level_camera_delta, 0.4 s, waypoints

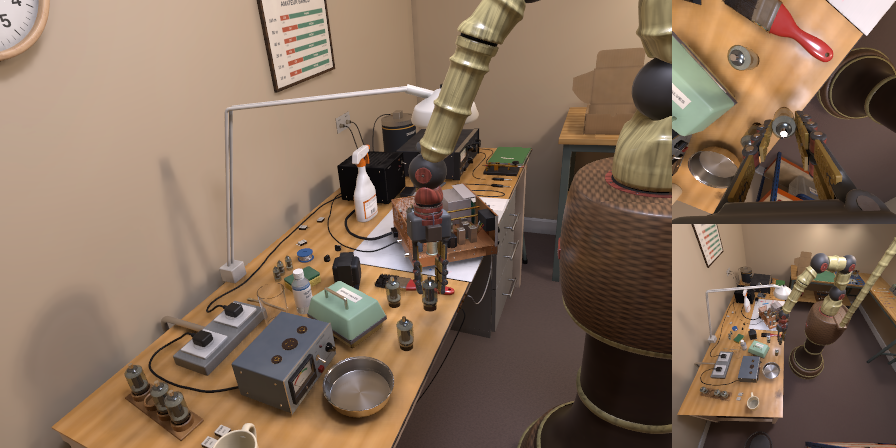R 138 645 923, -5 99 -11, 99 6 12, 36. Base. Camera 764, -6 44 89, 99 14 0

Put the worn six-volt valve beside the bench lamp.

R477549523514494495518 B500500500
